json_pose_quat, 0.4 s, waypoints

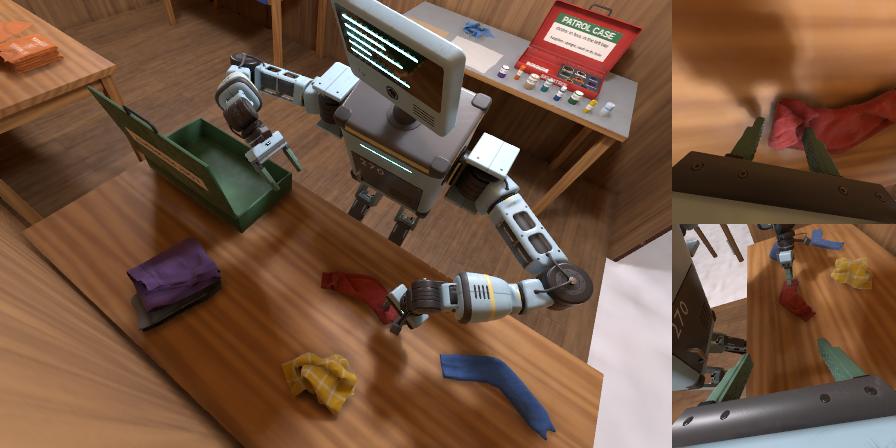R 346 -212 248, 0 77 -64, 100 -2 -3, 90. L 411 252 30, -6 -18 -98, -27 -95 19, 53. Base. Camera 846 219 941, -53 -26 -81, -57 81 11
{"right": {"position": [0.346, -0.212, 0.248], "rotation": [0.306, -0.650, -0.631, -0.294], "gripper": 0.090}, "left": {"position": [0.411, 0.252, 0.030], "rotation": [0.093, 0.986, -0.136, -0.018], "gripper": 0.053}, "base": [0.000, 0.000, 0.000]}

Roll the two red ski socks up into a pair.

{"left": {"position": [0.411, 0.251, 0.017]}}
